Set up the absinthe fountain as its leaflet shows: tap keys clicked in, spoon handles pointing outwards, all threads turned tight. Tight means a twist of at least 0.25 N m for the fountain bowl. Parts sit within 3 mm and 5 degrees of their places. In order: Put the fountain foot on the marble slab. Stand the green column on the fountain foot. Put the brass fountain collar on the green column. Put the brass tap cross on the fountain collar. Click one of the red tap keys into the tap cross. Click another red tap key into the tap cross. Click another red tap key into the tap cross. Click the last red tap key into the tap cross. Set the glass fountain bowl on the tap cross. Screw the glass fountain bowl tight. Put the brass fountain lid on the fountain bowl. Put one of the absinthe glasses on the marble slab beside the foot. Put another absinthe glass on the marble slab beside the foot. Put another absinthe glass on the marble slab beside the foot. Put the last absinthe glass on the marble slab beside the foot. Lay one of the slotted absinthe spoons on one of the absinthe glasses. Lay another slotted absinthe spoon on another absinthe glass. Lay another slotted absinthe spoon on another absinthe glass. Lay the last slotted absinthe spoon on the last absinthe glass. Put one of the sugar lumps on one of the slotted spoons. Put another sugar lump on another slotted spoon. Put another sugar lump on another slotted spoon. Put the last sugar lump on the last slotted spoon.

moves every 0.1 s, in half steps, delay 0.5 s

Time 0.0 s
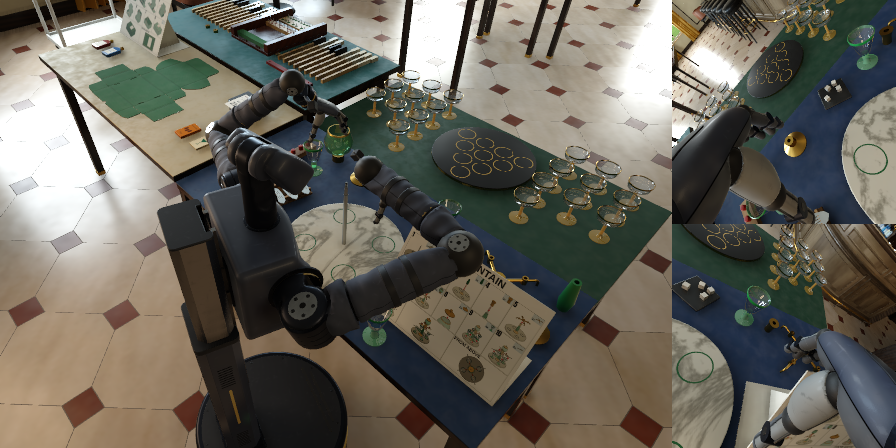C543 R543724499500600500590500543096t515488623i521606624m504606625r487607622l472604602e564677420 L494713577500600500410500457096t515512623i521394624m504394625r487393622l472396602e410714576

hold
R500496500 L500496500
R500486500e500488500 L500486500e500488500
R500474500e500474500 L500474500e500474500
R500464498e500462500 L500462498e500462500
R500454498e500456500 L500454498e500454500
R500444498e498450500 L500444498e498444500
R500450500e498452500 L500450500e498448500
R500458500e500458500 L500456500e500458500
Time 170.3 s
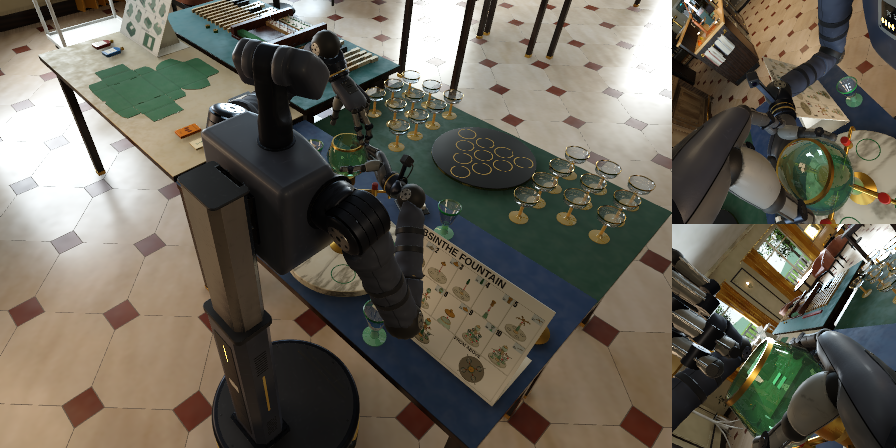C543 R510697529404499528528499596096t516485621i520608623m504606625r487603622l472601604e543739423 L509676529501600500430500572096t515513623i524395624m506394625r490460566l479461560e454684586

R500508500
R500508500
R500506498
hold
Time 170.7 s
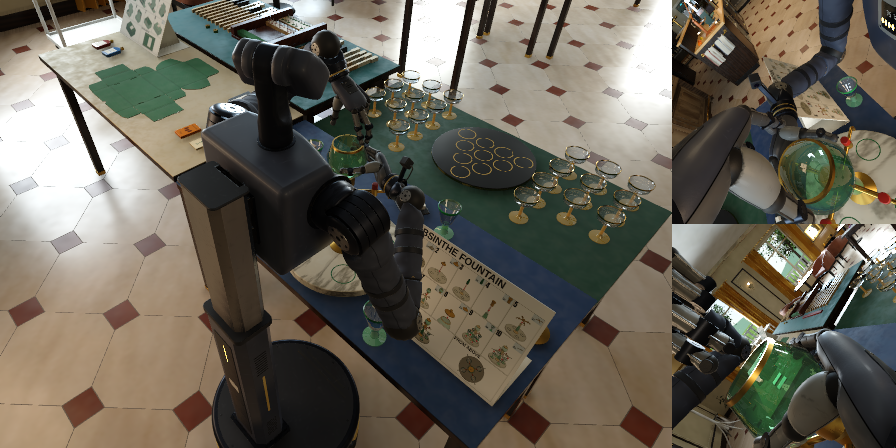C543 R510698529404499528528499596096t515485621i520608623m504606625r487603622l472601604e542740422 L509676529501600500430500572096t515513623i524395624m506394625r490460566l479461560e454684586

hold
L500514498
L502530498
L500538500
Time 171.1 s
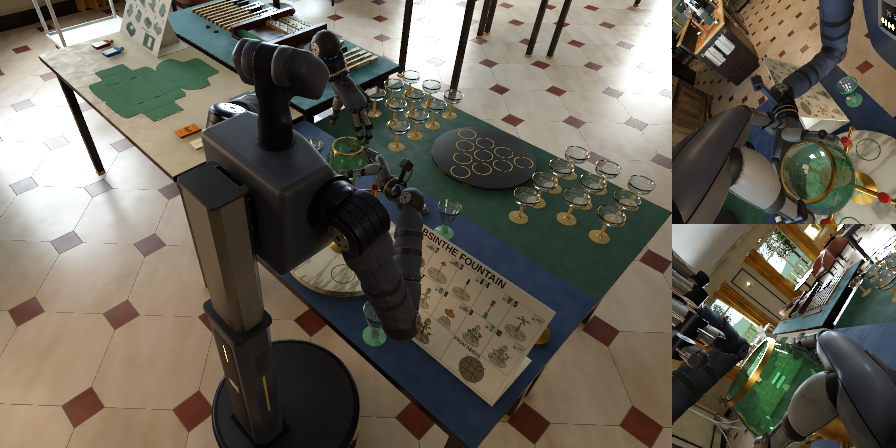C543 R510700529404499528528499596096t515485621i521608623m504606625r487603622l472601604e541740422 L509676529501600500430500572096t515513623i524395624m506394625r490460566l479461560e454684586

L500538500
L500534498
L500528498500502502500
L500524498
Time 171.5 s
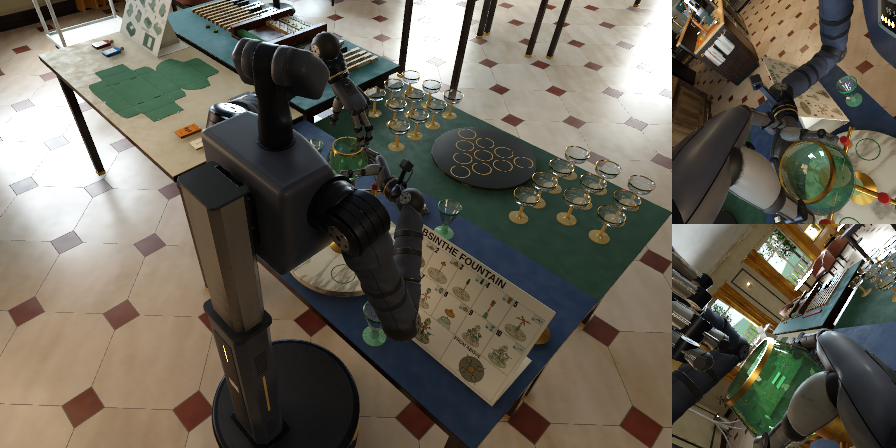C543 R510700529404499528528498596096t515485621i521608623m504606625r487603622l472601604e541740421 L509679529500600500430500572096t515513623i524395624m506394625r490460566l479461560e454685586

R498502498t502505501i500494502m500497500 L500518500500500500500t500491502i500504501m500504500
Rt500501501i500498501m500499500r500499500l500501500 L500510498t500483502i500512501m500512500
Rt500499500i500501500m500501500r500501500 Li500512500m500512500
Rt499498498i499501499m500502499r500502500l500502499 Lt500495500i500508499m500512500
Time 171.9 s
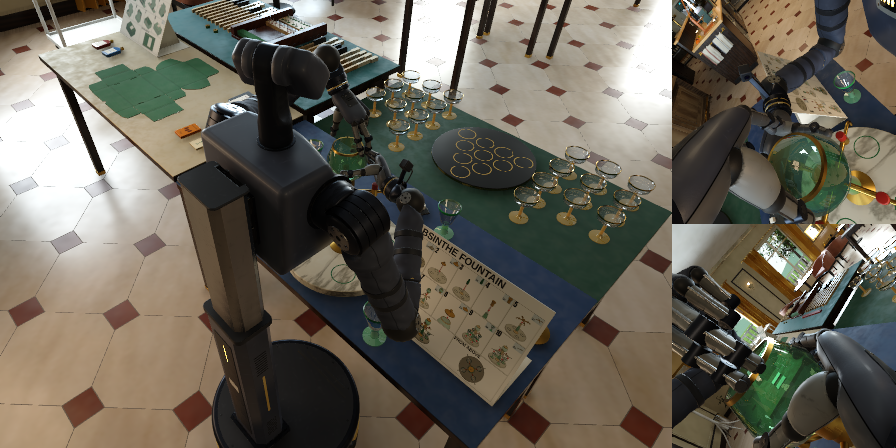C543 R510700529404499528528498596096t515485621i521608623m504606625r487603622l472601604e541740421 L509687529500600500431500572096t515513623i524395624m506394625r490460566l479461560e449691585

Rt499497498i499502498m500503498r500504499l500503499 Lt500496501i500497500m500499500
Rt501496498i499503498m500504498r500505498l500503498 Lt500488502i499500502m500502500r500500498l500500498
R500500500t501489495i500512491m500512492r500513492l500513490 Lt501480502i499504502m500504500r500500497
Rt500487491i500514489m500515490r500516490l499518485 Lt501479502m500506500l501500497
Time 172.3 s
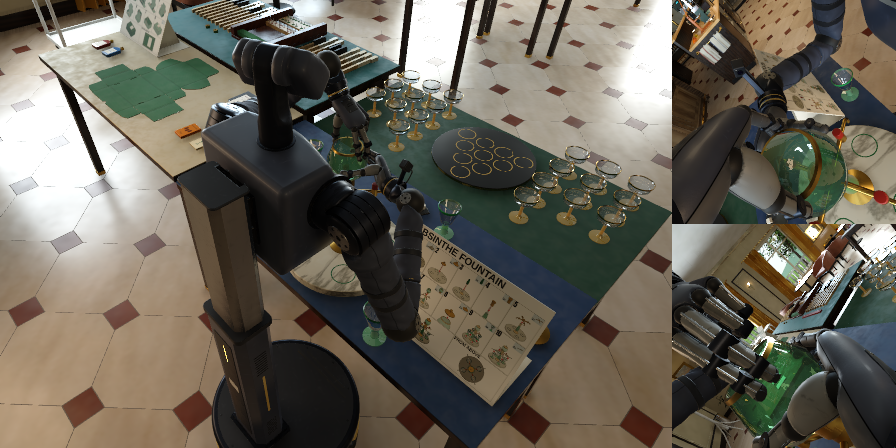C543 R510700529404499528528498596096t516484620i522610622m504606625r488604622l472601604e541740421 L509690529500600500431500572087t515504624i524403626m506402625r490460566l479461560e448693584

Rt499491493i500511491 Li500507501m500508500r500500497
Rt498496496i500505496m500508494r500509493 L502500498r500500497l501499497
Rt499499498r500506495
Rt500499499l499504496 Lr500500497l500500498
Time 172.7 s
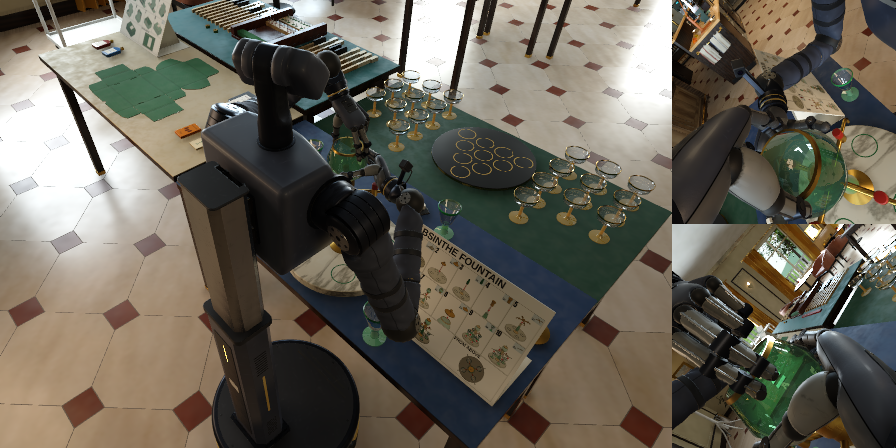C543 R510701529404499528528499596096t516479618i521613620m504610623r487608621l472602603e541740421 L509690529500600500431500572086t514504624i523402626m506404625r490460565l479461559e448693584

Rm500501499 Ll500500498
Rl499504496 Lr500499497l500500498
R506498497
R525498491
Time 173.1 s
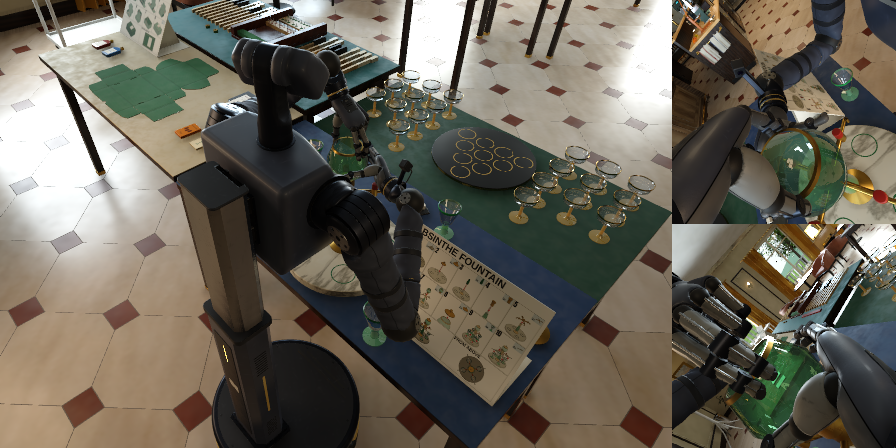C543 R510701529404499528528499596096t515468611i521626610m504626612r487625609l472618592e541740421 L509690529500600500431500572084t515503625i523403626m506404625r490460561l479460555e448693584

R547496487 Lr499499498l500499499
R559496484
R560496481
R558496482 Lt502481501r500499499l500499499
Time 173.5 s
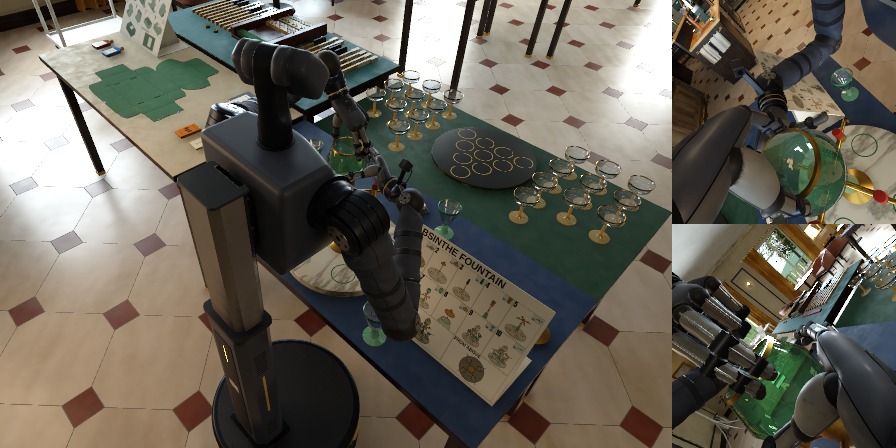C543 R510700529404499528528499596096t515467610i521626610m504627611r487627607l470622587e541740421 L509690529500600500431500572084t515503625i524403626m506404625r491459558l479460553e448693584

R558494482
R558494482
R558492476500500496500
R558482458497506488500
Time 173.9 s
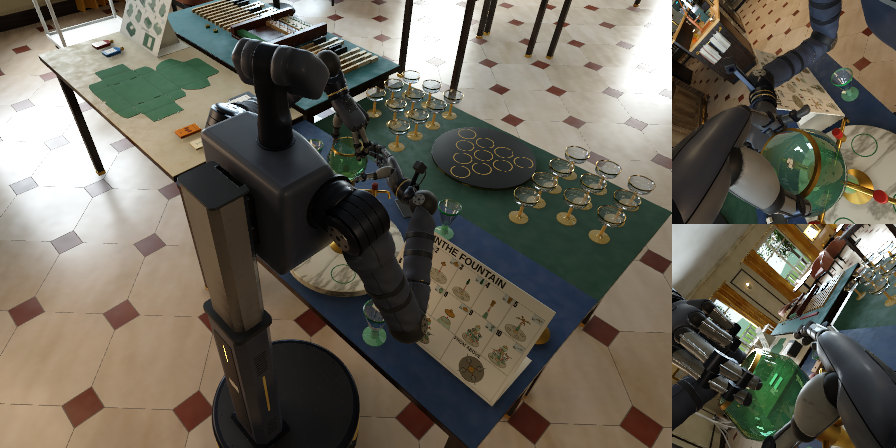C543 R522700526404500528528499596096t515467610i521626610m504627611r487627607l470622587e546737418 L509690529500600500431500572084t515503625i524403626m506404625r490458556l478459552e448693584

R558470437494510481500 L502500498500504500500
R556462420491514475500 L502500498500522500500
R555456412489516471500e535446416 L500500498500548500500
R555454410487516471500 L500500498500576500500e532490497
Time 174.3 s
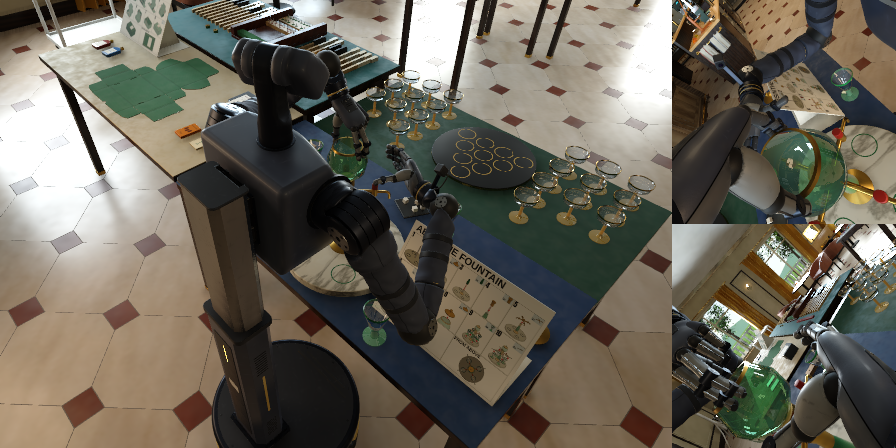C543 R533699522404500528528499596096t515467610i521626610m504627611r487627607l470622587e550735416 L509690529500600500431500572084t515503625i524403626m506404625r490457556l478458551e448693584

R555456410487516471500 L502500498500596502500t499481501e535458508
R553456410485516469500 L500500498500604502500e536430514
R551454410483516470500 L500500498500604500500e541416512
R553454412483516472500 L500500498500604500500e547410505
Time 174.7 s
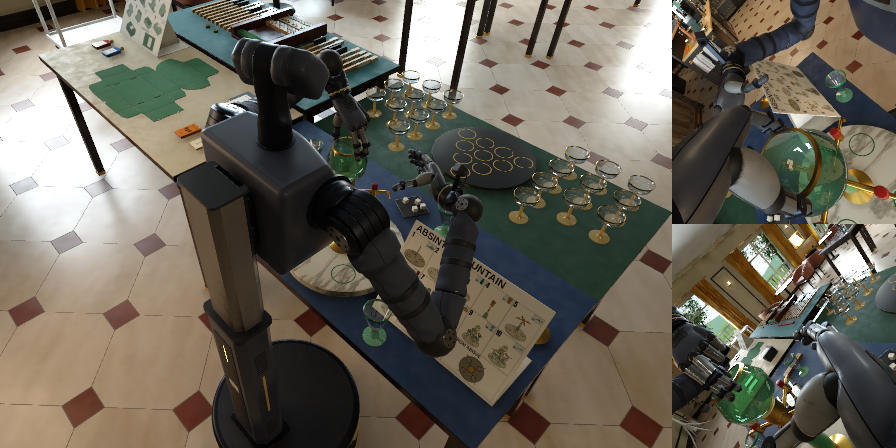C543 R547691506409520537538499593096t515467610i521626610m504627611r487627607l470622587e559725400 L509690529500600500444500583084t516502625i523403626m506404625r490457556l478458551e450694584

R553454412483514472500e500460462 L500500498500604502500e554406496
R553454410481514474500 L502500498500604502500e557402488
R555456410481516474500 L502500498500604500500e552400480
R555456412479516474500 L500500498500604500500e551398470
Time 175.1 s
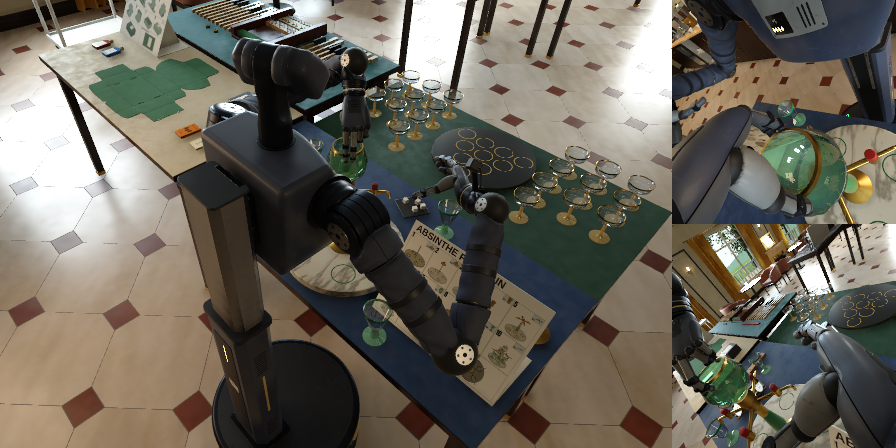C543 R557684489420541544548500588096t515467610i521626610m504627611r487627607l470622587e562713386 L509690529500600500505500600084t516502625i524403626m506404625r490457556l478458551e456685585

R553456412479516474500 L500500500502604500500t497482501m500509500e546398463
R553456412477516474500 L500500500502604502500e540400458
R553458414477516476500 L500500500502604502500e529398453
R545464429480512482500 L500500500500604500500e519410454
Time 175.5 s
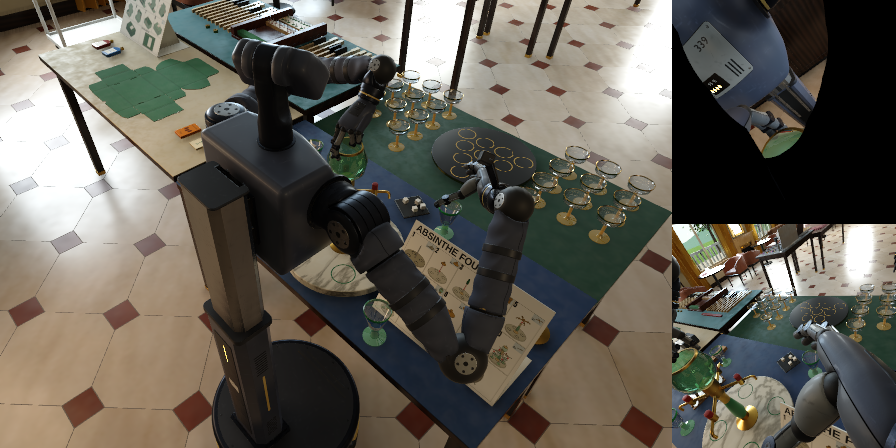C543 R569675470436562546558500581096t515467610i521626610m504627611r487627607l470622587e563703376 L509690529500600500574500568084t516502625i524402626m506403625r490457556l478458551e467666585

R532474446485508488500 L500500498500602500500e512432461
R519486472491506491500 L500500500500586500500e507458473
L500500500502564500500t500483501e500466482
L500500500502536500500
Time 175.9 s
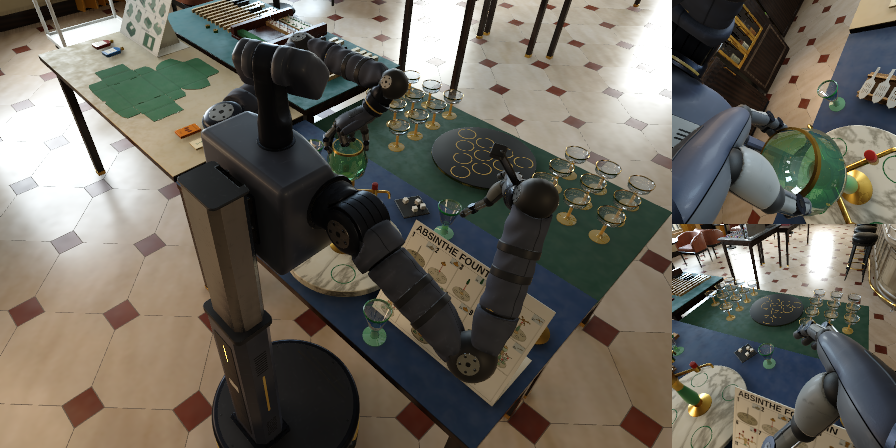C543 R582665449458581541569500572096t515467610i521626610m504627611r487627607l470622587e565693372 L509690529500600500599500488084t515501625i524402626m506403625r490457556l478458551e478639575

hold
Le500494496
hold
hold
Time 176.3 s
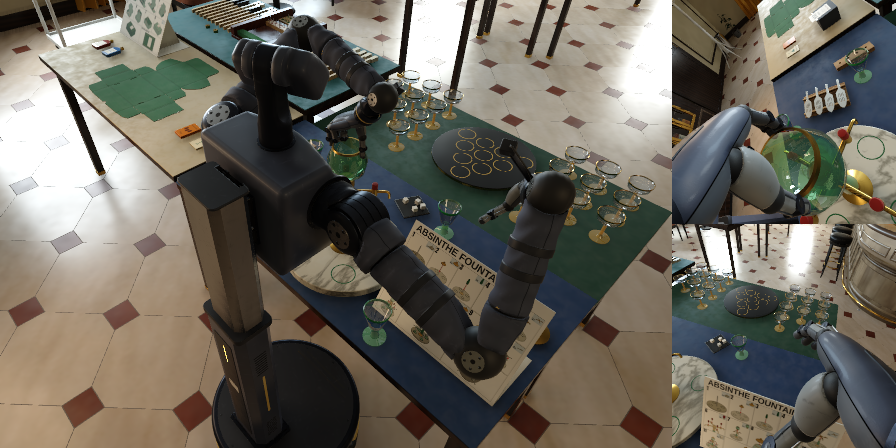C543 R587661441466586537573500569096t515467610i521626610m504627611r487627607l470622587e566689371 L509690529500600499576500435084t514501625i524402626m507403625r490457556l478458551e479629570

hold
hold
hold
Lt502483501
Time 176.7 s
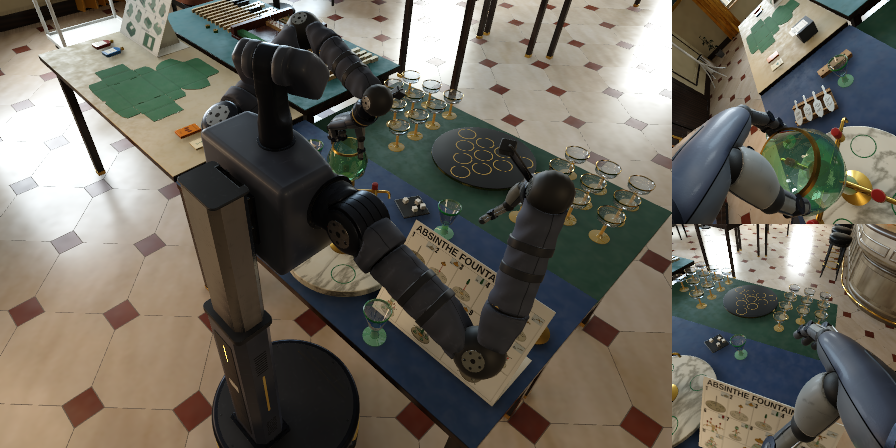C543 R587662441466587536573500569096t515467610i521626610m504627611r487627607l470622587e566689371 L509690529500600500569500428084t514501625i524402626m506403625r490457556l478458551e479626568

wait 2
L500500502500496500500t501492501i500504501m500505500
L500500502500494500500t499500500i499500500m499500500
R500500500 Lt500501500i500498500m500498500
L500500500500494500500t500502500i500497500m500497500
L498500500500476500500t501503500i500496499m500496500
L498500500500454500500i500499500m500497500
L500500500500432500500t501503500m500497500r500501502l500501502e494498503
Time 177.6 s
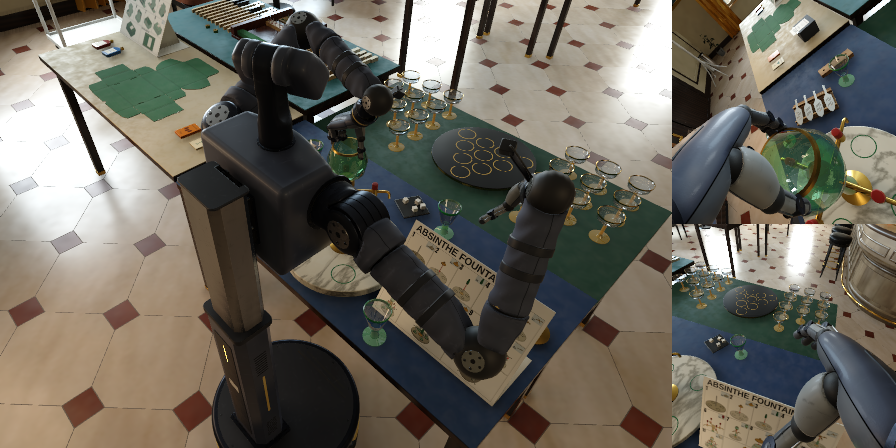C543 R587662441466587536573500569096t515467610i521626610m504627611r487627607l470622587e566689371 L509690529500600500571500429085t514502625i524402626m506403625r490457556l478458551e478626568

L500502500500414500500t501503500i500498500r500501504l500501503
L500500500500404500500i500498499r500503505l501503504e475498515
L498500502498404500500t500502500r500501506l501501505
L498500502498404498500e456496525
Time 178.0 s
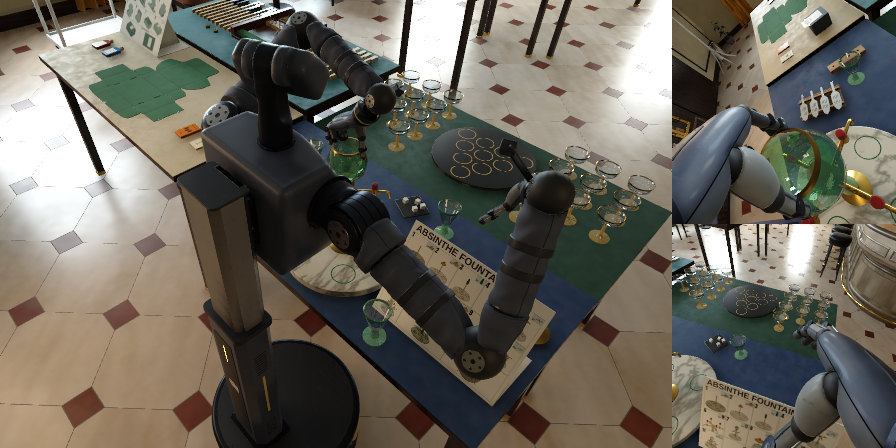C543 R587662441466587536573500569096t515467610i521626610m504627611r487627607l470622587e566689371 L509690529500600500579500439091t514505624i523399626m506399625r490457556l478458551e478626568

L498500500500404498500i500496499r500499503l500500503
L500500500500404500500r500500502e441496527
L500500500498404500500r500500502l500500502e431510534
L500498500500404498500e424532544
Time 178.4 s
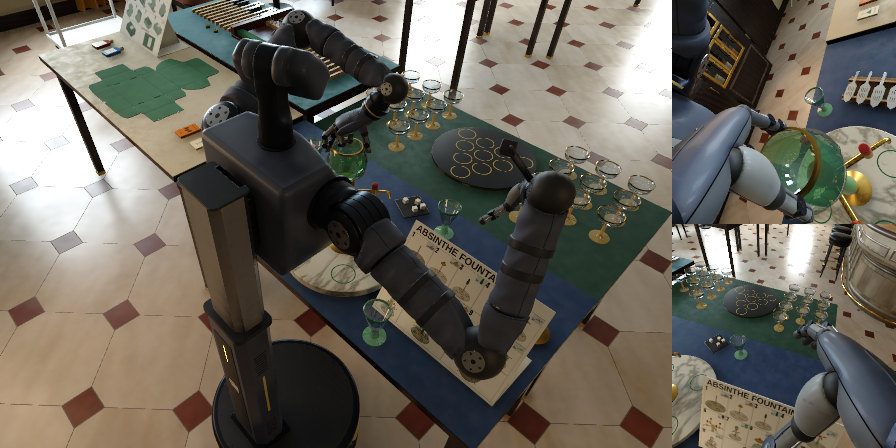C543 R587662441465587536573500569096t515467610i521626610m504627611r487627607l470622587e567689371 L509690529500600500600500508095t515509624i523400626m506397625r490460561l479461555e474626572

L498500500500404498500r500500501
L496500500498404500500
L498500500500404500500
L498500500500404498500
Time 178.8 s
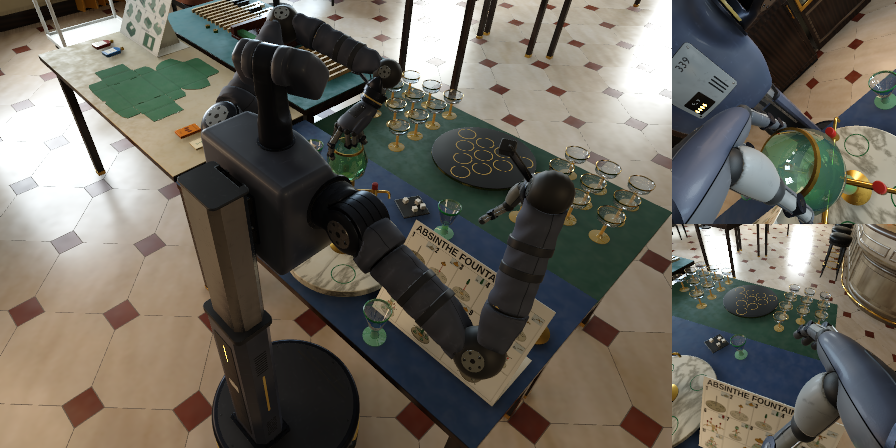C543 R587662441465587536573500569096t515467610i521626610m504627611r487627607l470622587e567689371 L509690529500600500569500572096t515510624i523397625m506397625r490460565l478461558e461626578

L500498498500406498500t500495500i500503500m500504500
L500498498500422498500t500487500i500511500m500512500
L498500500500442498500i500512500m500512500
L498500500500468500500t501498501i500502500m500499500
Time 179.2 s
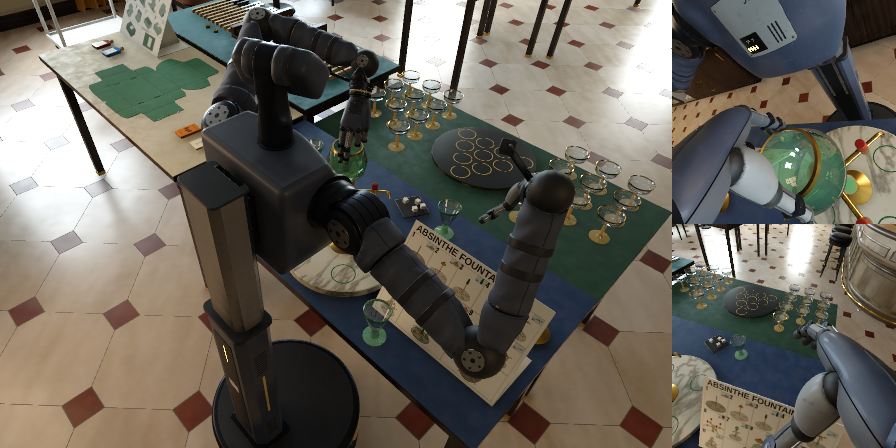C543 R587662442466587536572500569096t515467610i521626610m504627611r487627607l470622587e566689371 L509690529499600500504500600096t515509624i523396625m506397625r490460566l478461559e443630584

L500500498t502493502i500500501m500501500r500500499l501500499
Lt503485502i500504502m500505500r500500497l501500497
L500500500500500500500t503480502i500507502m500508500
Lr500500497
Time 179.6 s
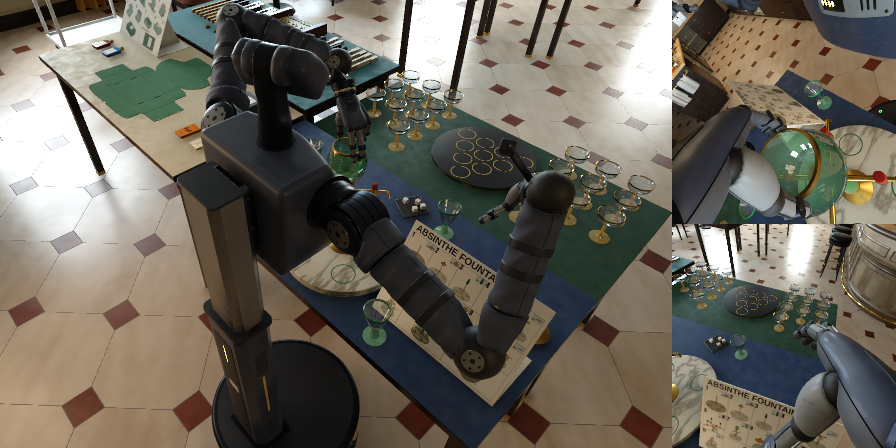C543 R587662441465587536572500569096t515467610i521626610m504627611r487627607l470622587e566689371 L509690529500600500452500588085t513503624i523403625m506403625r490460566l478461559e431628584

L500502498500504500500t502481501i499508501m500508500r500500497l500500498
L500502498500522500500l500500498
L500502498500546500500r500500497l500499498
L500502498500572500500r500500497l501499498e560528514
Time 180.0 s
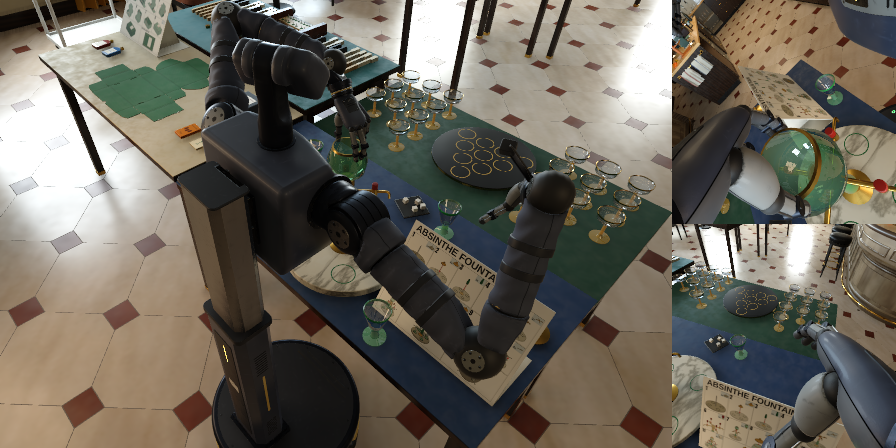C543 R587662441465587536573500569096t515467610i521626610m504627611r487627607l470622587e566689371 L509690529500600500444500583085t514503624i524403626m506403625r490460564l479461558e428626583

L500502498500590502500
L500502498500598502500t501482501r500499498l500499498e593522502
L500502498500602502500e594514494
L498502498500602500500e593508484
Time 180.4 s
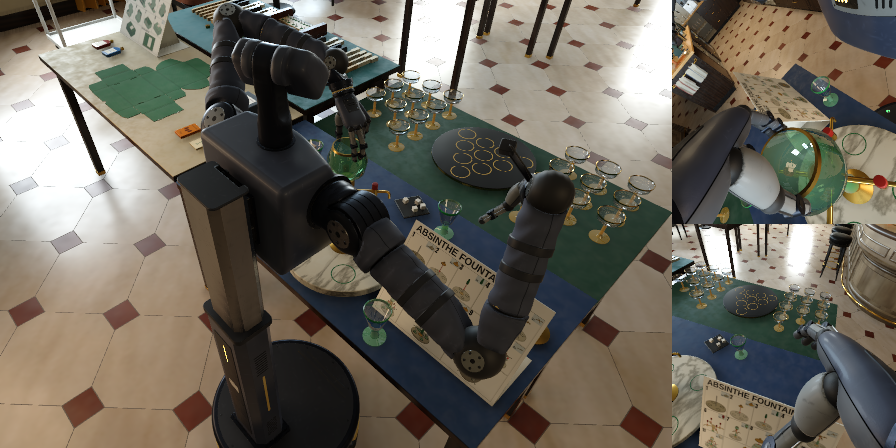C543 R587662441466587536573500569096t515467610i521626610m504627611r487627607l470622587e566689371 L509689529500600500453500588084t514502625i523403626m506403625r490460561l479460555e429628583

L498502498500600502500t500482501r499499499l500499499
L498502500500600502500e586506475
L498502500500600502500
L498502500500600502500m501508500r500499499l500500499e571502468
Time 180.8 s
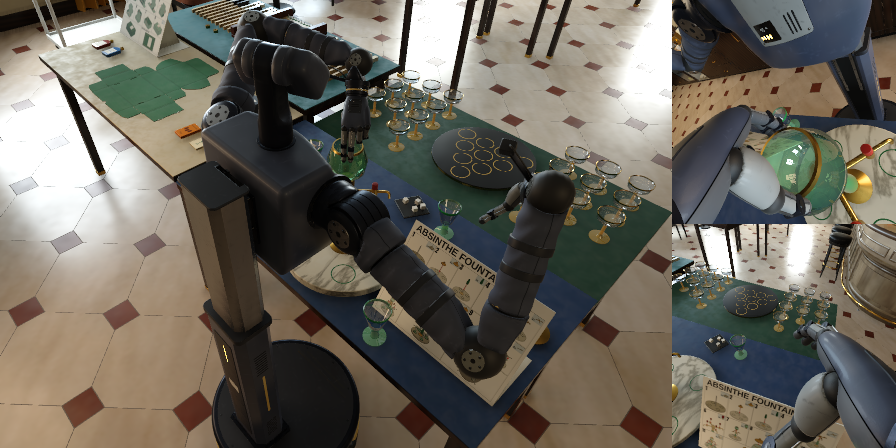C543 R587662441466587536573500569096t515467610i521626610m504627611r487627607l470622587e566689371 L509690529500600500516500599083t515502625i523403626m506403625r490459558l479459553e444633585

L498502500500600502500e561492465
L498502500502600500500e545458455
L498502500502600500500e533448454
L498502500500600502500e524450457
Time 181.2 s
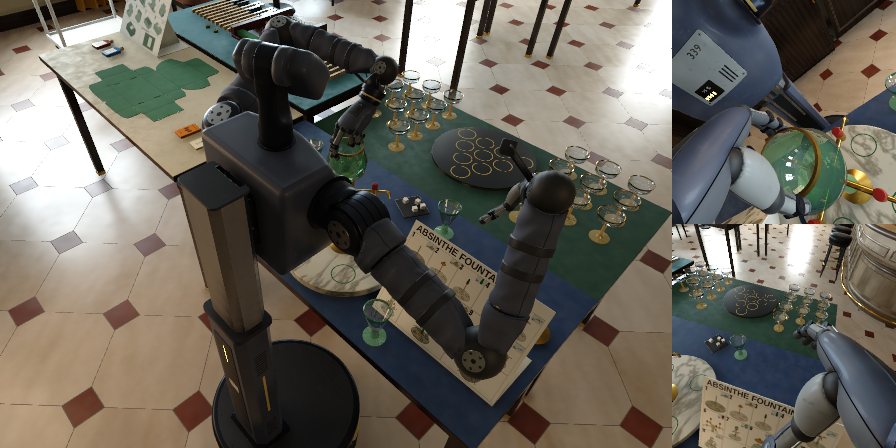C543 R587662441466587536573500569096t515467610i521626610m504627611r487627607l470622587e567689371 L509690529500600500578500562083t514502625i523403626m506403625r490458557l478458552e462635581

L500502502500596502500e515466468
L500502502500580502500
L500500502502560500500
L500502502502534500500e502498500
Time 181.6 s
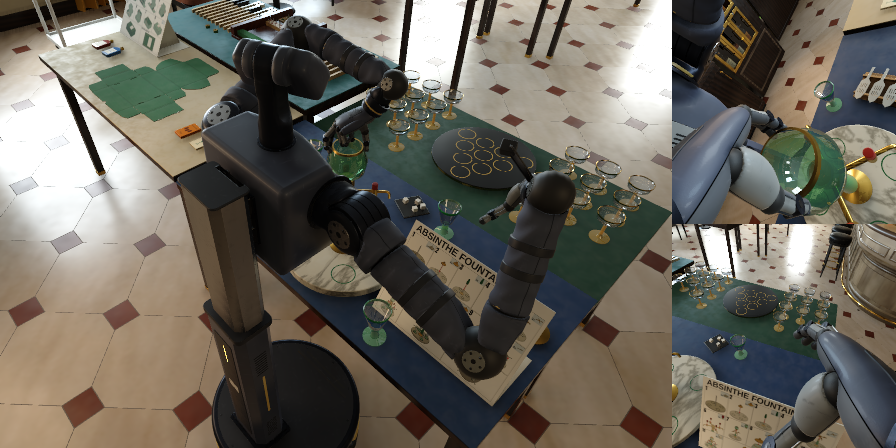C543 R587662441465587536573500569096t515467610i521626610m504627611r487627607l470622587e567689371 L509690529501600500600499494083t514502625i523403626m506403625r490457556l478458551e474631574

hold
hold
hold
L500500502500496500500t501487501i499506501m501506500
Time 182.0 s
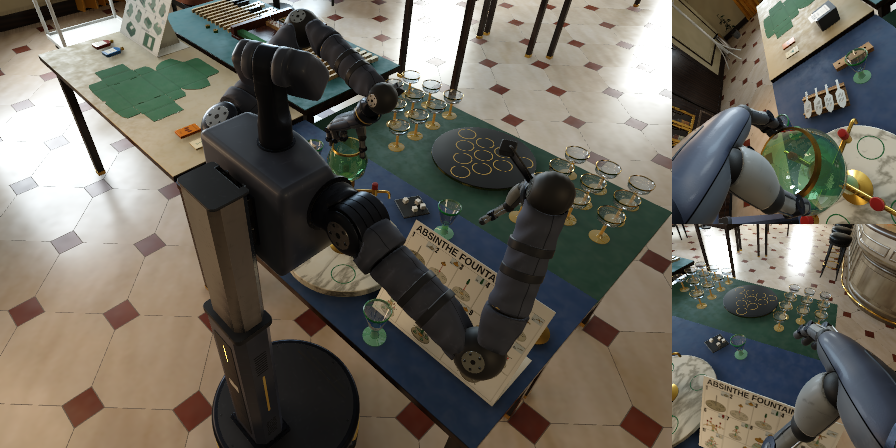C543 R587662441466587536573500569096t515467610i521626610m504627611r487627607l470622587e567689371 L509690529500600500576500435083t514502625i523403626m506403625r490457556l478458551e478625567

L500502502500494500500t500496500i500502500m500502500
L500502502500494500500t500501500i500499500m500499500
L500500502500494502500t501502500i500498500m500498500
L500500500500476502500t501503500i500496500m500497500
L500502500500454500500t501503500i500496500m500496500e498498500
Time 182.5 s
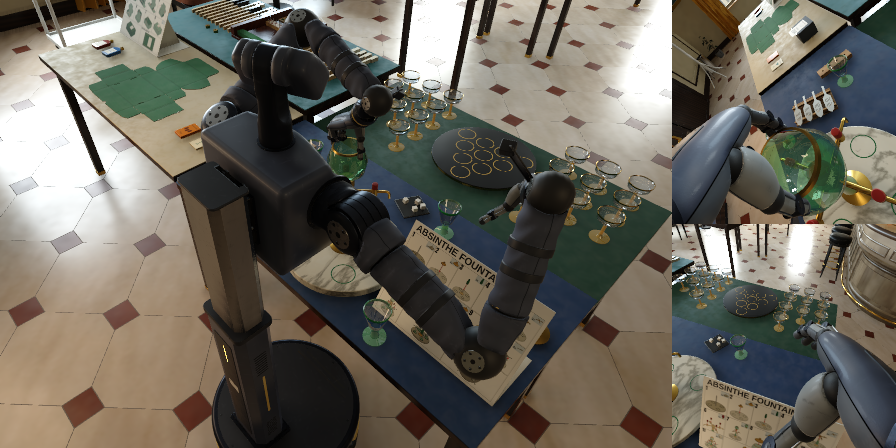C543 R587662441466587536573500569096t515467610i521626610m504627611r487627607l470622587e566689371 L509690529500600500569500428083t514502625i523403626m506403625r490457556l478458551e478624567

L500500500500430498500i500499500
L498500502500412498500t501502500i500501500m500497500r500501502l500501501e483498510
L498500502500402500500t501502500i500499500r500503503l501503503
L500500500498402500500r500502506l501502505e468500522
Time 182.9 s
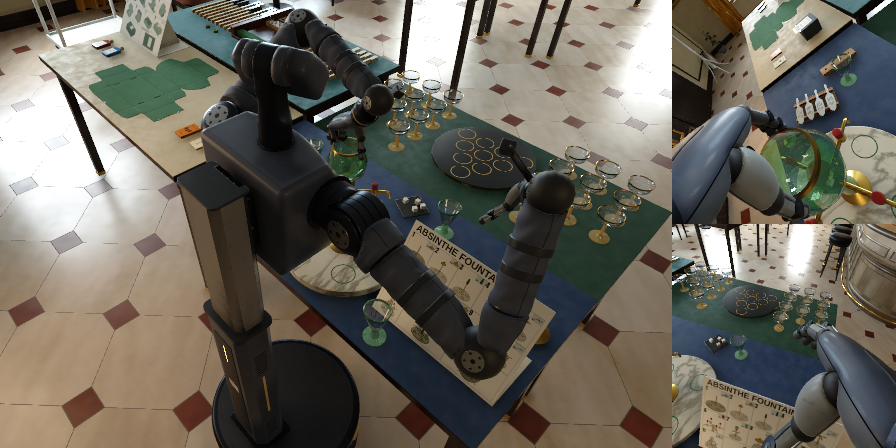C543 R587662441466587536573500569096t515467610i521626610m504627611r487627607l470622587e566689371 L509690529500600500572500431087t512504624i524402626m506402625r490457556l478458551e478624567

L500500500498402500500i500495499
L500500500500402500500t501500500l500500503e447496528
L498500500500402498500i500498499r500500502l500500503
L498498500500404498500r500500502l500500502e430530546
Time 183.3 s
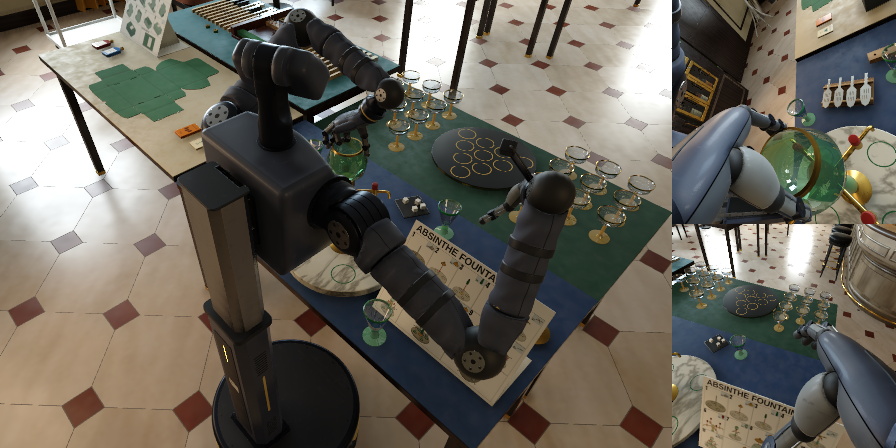C543 R587662441466587536573500569096t515467610i521626610m504627611r487627607l470622587e567689371 L509690529500600500596500472093t513507624i524401626m506398625r490458556l478458551e476624568

L498500500500404498500t500501500r500500502e423548553
L498502502498402500500r500500502l501500502e416542543
L498500502498402500500r500500502
L498500500500402498500
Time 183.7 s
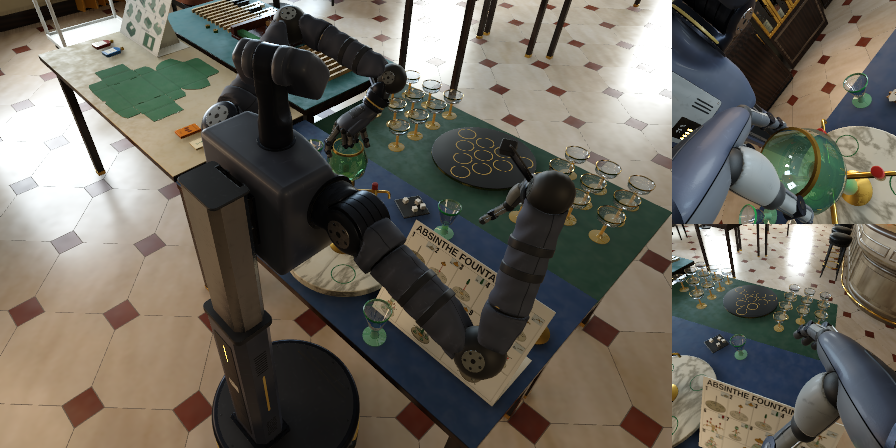C543 R587662441466587536573500569096t515467610i521626610m504627611r487627607l470622587e566689371 L509690529499600500589500545096t514509624i524397625m506397625r490460562l478460556e468624574

L498498498502402498500e407480500
L498498498500406498500t500494501i500506501m500504500
L500498498500422498500t500487501i500514501m500512500
L500500498500442500500t500487500m500512500
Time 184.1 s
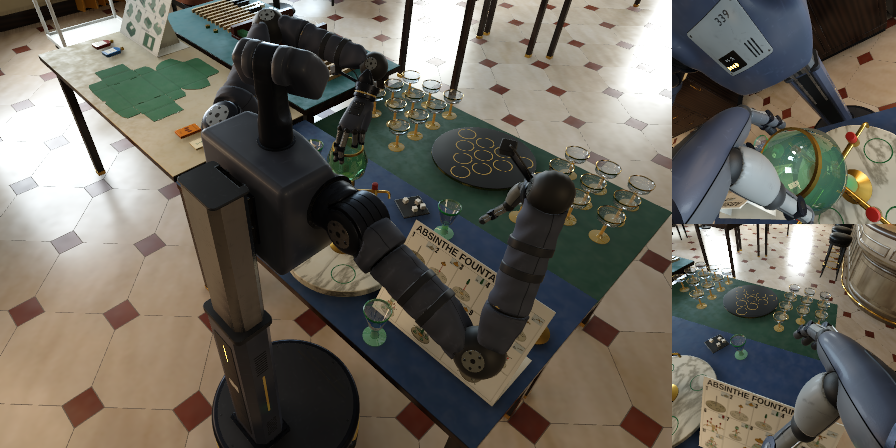C543 R587662441465587536573500569096t515467610i521626610m504627611r487627607l470622587e566689371 L509690529500600500537500593096t515510624i524397625m506397625r490460564l478461558e452631583

L500500500500468500500t500499500i500499500m500499500
Lt501492502i499501501m500500501r500500498l500500498
L500500502500498500500t502485503i498505502m500504501r500500497
Lt501483502i499508501m500507500l501500497
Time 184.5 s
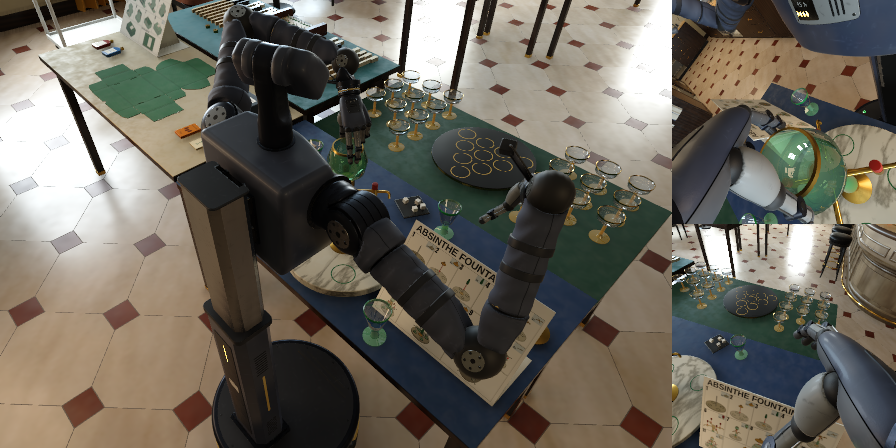C543 R587662441466587536572500569096t515467610i521626610m504627611r487627607l470622587e566689371 L509690529500600500459500591092t515506625i524400625m506399625r490460566l479461560e430628583

Lt501483502i499510501m500508500r500500497
L502502498500504500500r500500497l501500498
L502502500500524500500l500500498
L500502500500546500500t500482501i499508501r500500497l500500498
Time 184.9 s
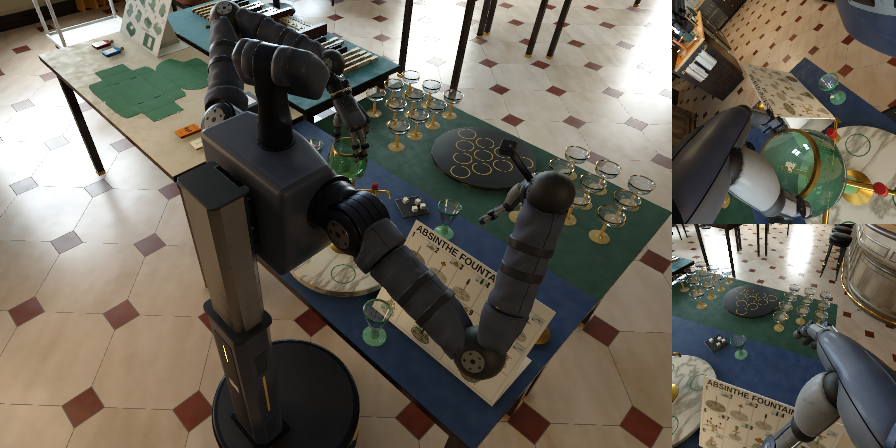C543 R587662441465587536573500569096t515467610i521626610m504627611r487627607l470622587e566689371 L509690529500600500441500581086t515503625i524402626m506403626r490460565l479461559e427626582

L500502502500572500500l500500498
L500502502500590500500
L502502500498600502500t499484501i499509501r500499498l500499498e591524504
L502502500500602502500
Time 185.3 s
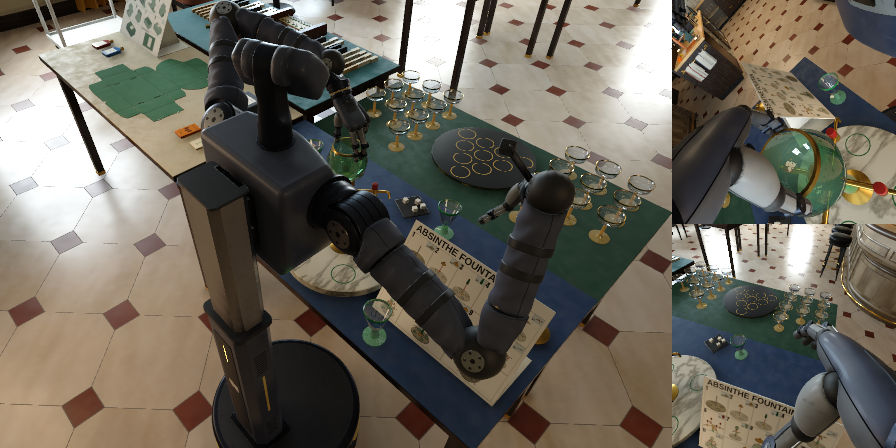C543 R587662441466587536573500569096t515467610i521626610m504627611r487627607l470622587e566689371 L509690529500600500442500581084t515503625i524404626m506404626r490460562l479461556e427626582

L500502498500602500500e595510486
L500502500500600500500r500499499l500499499
L500502500500600502500e588504474
L502502500500602502500e581490465
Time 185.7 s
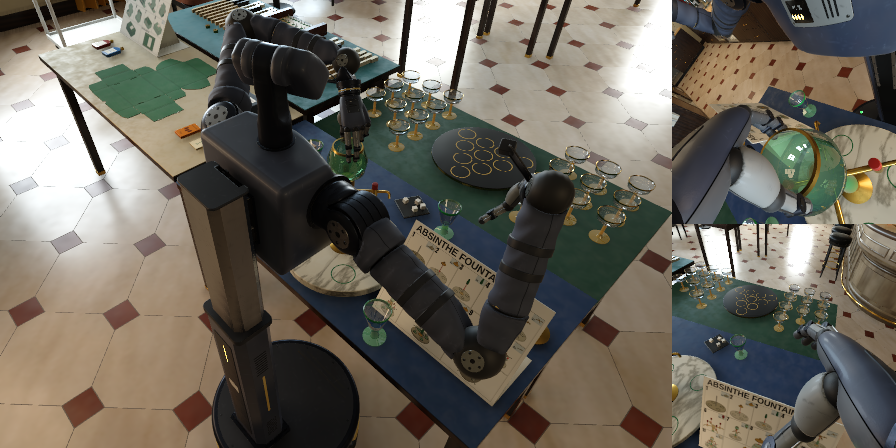C543 R587662441466587536573500569096t515467610i521626610m504627611r487627607l470622587e566689371 L509690529500600501486499599084t516502625i524403626m506403626r490460559l479460554e438633586

L502502498500602502500t499483501r499499499l500499499e572486462
L500502498502600500500
L500502498500600500500e548472461
L500502500500602502500e537450454
